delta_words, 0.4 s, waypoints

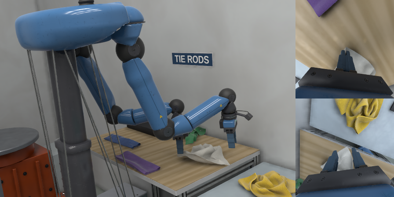R 336 573 1492, 8 100 6, -35 8 -93, 44. L 102 627 1587, 1 100 0, 22 0 98, 3. Base. Camera 1544, -2 22 98, 100 9 0

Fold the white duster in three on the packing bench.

R left 4 down 9 away 65 tipnear 2 ccw 6 tipleft 3 L left 47 up 1 away 33 ccw 1 close 3 B500500500
